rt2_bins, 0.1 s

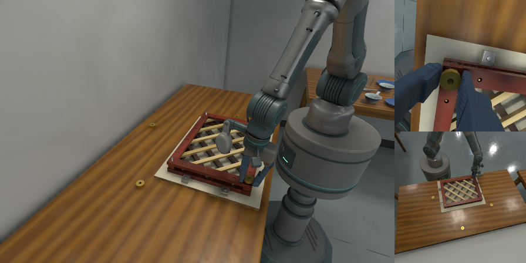R 412 256 73, 8 -4 -100, 87 -48 9, 28. Base. Camera 585 742 576, -3 -83 -56, -100 3 2

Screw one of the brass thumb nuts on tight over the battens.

0 128 128 128 128 128 128 208 128 128 128
